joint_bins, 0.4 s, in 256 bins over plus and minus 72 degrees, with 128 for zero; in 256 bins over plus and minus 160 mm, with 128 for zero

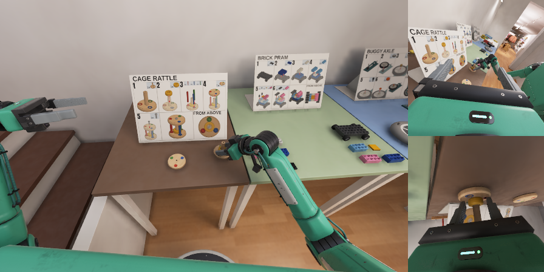R joints 24 19 -29 118 -139 81 -6, 568 -49 830, 45 57 -69, -78 63 1, 50. L joints 12 41 35 121 -64 83 -15, 453 367 1108, 45 -89 -9, -85 -46 26, 110. Torso joints 548. Base. Camera 135 6 1341, 70 4 -71, 6 -100 0

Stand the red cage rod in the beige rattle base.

134 128 129 131 131 135 132 116 128 128 128 128 128 128 128 255 128 128 128 128
